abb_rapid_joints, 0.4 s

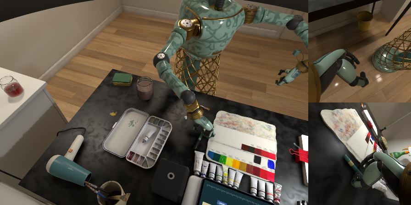R joints 74 59 101 70 -86 -47 -34, 506 -313 744, 10 -14 -98, 80 59 -1, 12, tips 14 22 90, 14 57 91, 5 36 62. L joints 88 54 71 67 122 81 155, 349 268 724, -71 2 -71, -54 63 55, 17, tips 13 -19 90, 14 -59 92, 5 -36 62. Torso joints 541. Camera 816 -648 1475, -59 23 -77, 39 92 -2
T_ROB_R: MoveAbsJ [73.9,59.3,100.9,70.2,-86.1,-47.5,-33.9], vmax, fine, tool0;
T_ROB_R: g_MoveTo 11.8;
T_ROB_R: Set_thumb [14.1,22.0,90.3];
T_ROB_R: Set_index [14.4,56.7,91.5];
T_ROB_R: Set_middle [4.7,36.2,62.0];
T_ROB_L: MoveAbsJ [88.0,53.8,70.9,67.3,121.8,80.9,155.3], vmax, fine, tool0;
T_ROB_L: g_MoveTo 16.7;
T_ROB_L: Set_thumb [13.4,-18.5,90.4];
T_ROB_L: Set_index [14.1,-59.3,91.7];
T_ROB_L: Set_middle [5.2,-36.4,62.1];
Set_torso [541.4];

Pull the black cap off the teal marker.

T_ROB_R: MoveAbsJ [73.2,58.8,100.6,69.4,-85.9,-46.5,-34.6], vmax, fine, tool0;
T_ROB_R: Set_index [14.4,56.7,91.4];
T_ROB_R: Set_middle [5.2,36.2,61.8];
T_ROB_L: MoveAbsJ [88.0,53.7,70.9,67.2,121.9,80.9,155.3], vmax, fine, tool0;
T_ROB_L: g_MoveTo 16.8;
T_ROB_L: Set_thumb [13.4,-18.7,90.1];
T_ROB_L: Set_index [14.1,-59.5,91.8];
T_ROB_L: Set_middle [5.4,-36.4,62.7];
